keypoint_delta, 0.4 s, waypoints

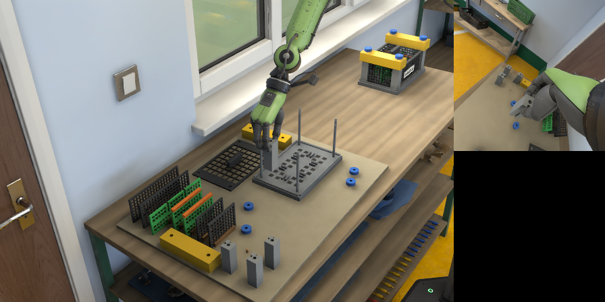R 69 776 1199, 1 100 -1, -64 0 -77, 22, tips 15 28 124, 24 64 126, 7 65 125, -10 43 56. Base. Camera 1037, -3 55 83, 100 6 0

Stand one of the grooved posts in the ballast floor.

R504497504489501487508501510t504522493i498488496m499491496r500500500 B405499508
